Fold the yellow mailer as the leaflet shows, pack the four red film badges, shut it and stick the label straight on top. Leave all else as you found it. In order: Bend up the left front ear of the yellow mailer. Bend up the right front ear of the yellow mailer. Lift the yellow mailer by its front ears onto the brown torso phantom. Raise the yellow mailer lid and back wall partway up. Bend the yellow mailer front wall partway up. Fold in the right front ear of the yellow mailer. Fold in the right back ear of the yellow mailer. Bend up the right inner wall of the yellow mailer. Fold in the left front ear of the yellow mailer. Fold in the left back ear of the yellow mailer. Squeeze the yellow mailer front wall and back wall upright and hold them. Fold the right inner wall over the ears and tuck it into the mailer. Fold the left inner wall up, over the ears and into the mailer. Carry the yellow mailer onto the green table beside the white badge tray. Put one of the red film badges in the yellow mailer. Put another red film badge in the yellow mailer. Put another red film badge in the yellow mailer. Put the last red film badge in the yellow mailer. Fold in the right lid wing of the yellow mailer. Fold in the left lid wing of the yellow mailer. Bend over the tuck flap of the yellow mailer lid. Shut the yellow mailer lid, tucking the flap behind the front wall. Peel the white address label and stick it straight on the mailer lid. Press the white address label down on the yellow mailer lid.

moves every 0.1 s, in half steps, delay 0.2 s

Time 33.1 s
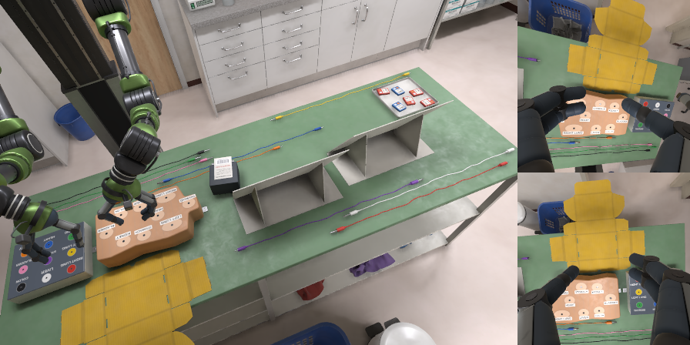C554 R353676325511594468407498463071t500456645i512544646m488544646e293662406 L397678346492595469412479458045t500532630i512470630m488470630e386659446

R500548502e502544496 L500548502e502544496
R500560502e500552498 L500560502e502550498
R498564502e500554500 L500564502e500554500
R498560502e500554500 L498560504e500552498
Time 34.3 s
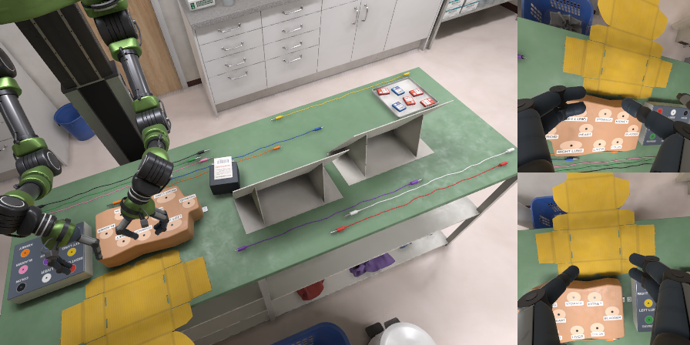C554 R353702326511594468407498463071t500456645i512544646m488544646e293688406 L397704346492595469412479458045t500532630i512470630m488470630e386685446

R498552502e502550498 L500552504e502548496
R498552502e500550498 L500552502e502548496
R498552502e502550498 L500552502e502548496
R498552504e502550496 L498550502e502548496
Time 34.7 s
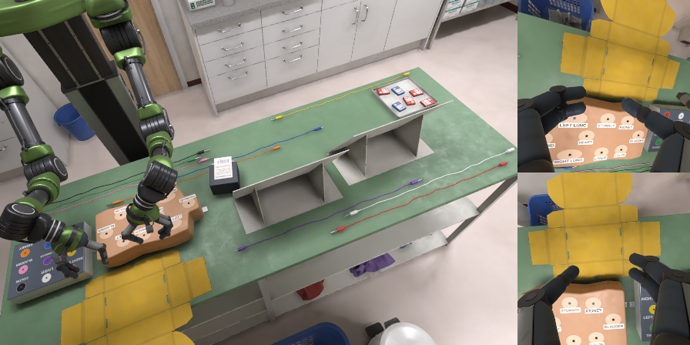C554 R353712326511594468407498463071t500456645i512544646m488544646e293697406 L397713346492595469412479458045t500532630i512470630m488470630e386695446

R498552504e502550498 L498550502e502548496
R500550504e502548498 L498550502e502548496
R500550502e502548496 L498550502e502548496
R500550502e502550496 L498552502e502550496
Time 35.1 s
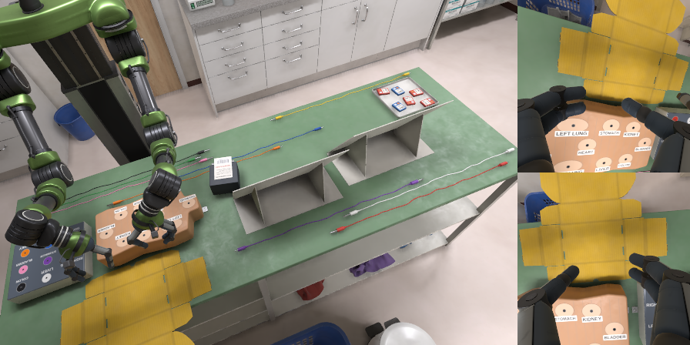C554 R353721326511594468407498463071t500456645i512544646m488544646e293706406 L397722346492595469412479458045t500532630i512470630m488470630e386703446

R498548502e502550496 L498548502e502550496
R498540502e502546494 L500542502e502546494
R498528502e502534494 L500528502e502534494
R498516502 L500516504
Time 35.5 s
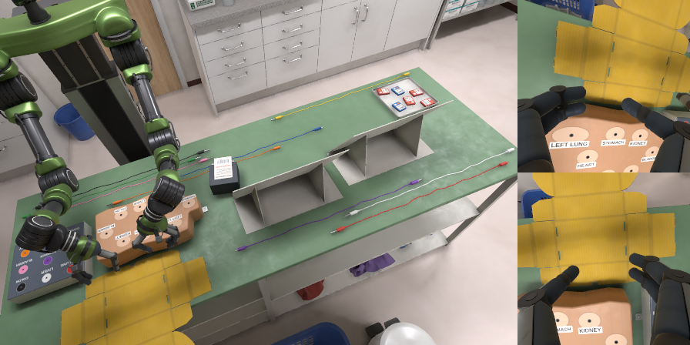C554 R353729326511594468407498463071t500456645i512544646m488544646e293715406 L397731346492595469412479458045t500532630i512470630m488470630e386712446

hold
hold
L498500502
hold
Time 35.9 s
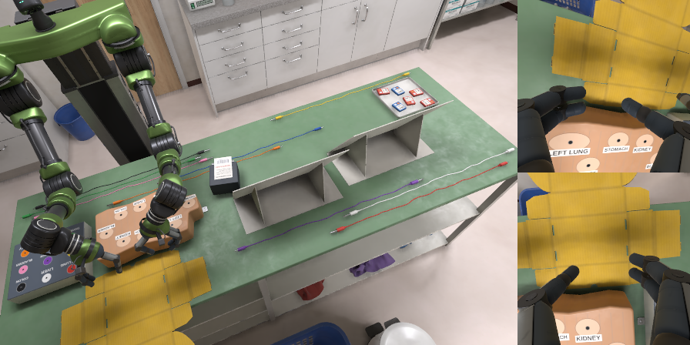C554 R353732326511594468407498463071t500456645i512544646m488544646e293718405 L397734346492595469412479458045t500532630i512470630m488470630e386715446

hold
hold
R502534506 L498522504
R506568508498500502500 L500544506
R508594510498502504500 L500564508
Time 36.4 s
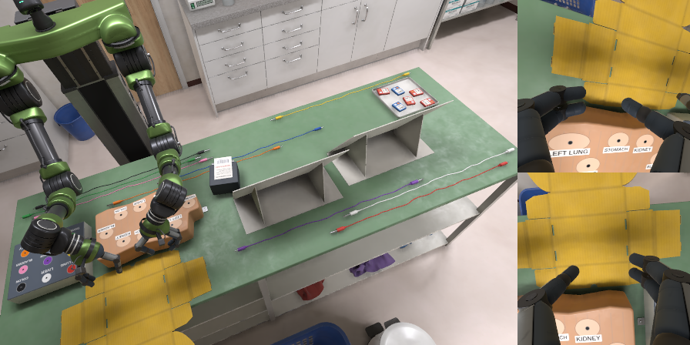C554 R353732326511594468407498463071t500456645i512544646m488544646e293718406 L397734346492595469412479458045t500532630i512470630m488470630e386715446

R508596510498502504500 L500568508
R506590508 L500570508
R504584508498500502500 L500570508
R502576506500500502500 L500570508500502500500
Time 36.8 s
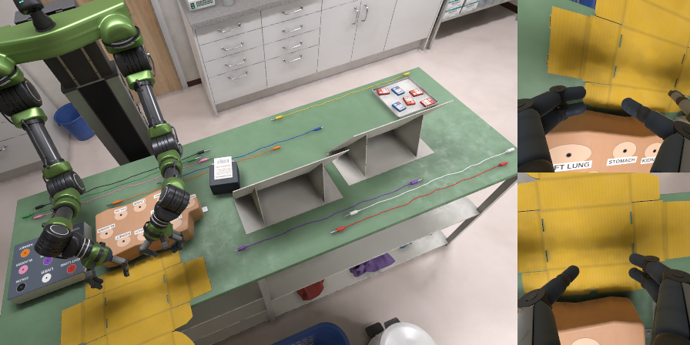C554 R355747327509594467407496464071t500456645i512544646m488544646e292724410 L397744347492595469412479458045t500532630i512470630m488470630e385719449

R502568506 L500568508
R500562502504500502500 L500570508
R500554502506500502500 L500566508
R498534502 L500546506
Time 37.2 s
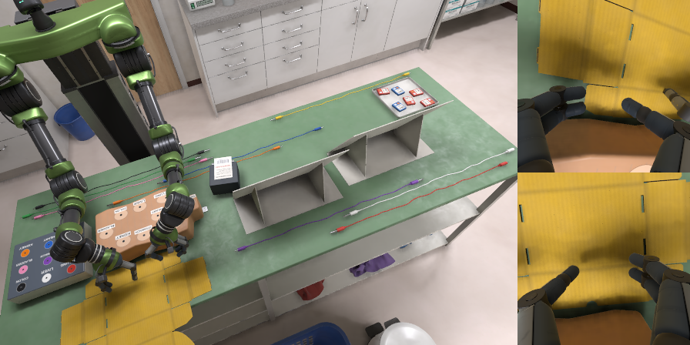C554 R355759327508594467407495464071t500456645i512544646m488544646e292726412 L397756348492595470411479458045t500532630i512470630m488470630e384722451

R498520502 L500524504
hold
Rm500499501
hold
